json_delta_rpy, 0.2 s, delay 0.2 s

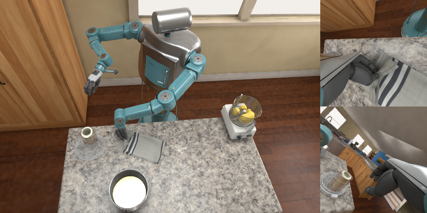R 538 -169 261, 58 12 -81, 79 16 59, 29, tips 15 25 125, 21 69 126, 4 69 125. L 557 104 27, 6 60 -80, -13 80 58, 0, tips 18 -45 122, 23 -58 126, 5 -51 123. Camera 975 607 1289, -49 -31 -81, -61 79 7

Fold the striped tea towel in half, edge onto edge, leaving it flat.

{"right": {"grip": 0.31}, "left": {"position": {"x": 0.7, "y": 0.4, "z": 1.3}, "rotation": {"roll": -0.4, "pitch": 0.0, "yaw": 0.0}, "thumb": {"thumb_x": -1.6, "thumb_y": 12.4, "thumb_z": 7.2}, "index": {"index_x": 1.2, "index_y": -10.4, "index_z": 5.3}, "middle": {"middle_x": -0.8, "middle_y": -8.7, "middle_z": 2.9}}}
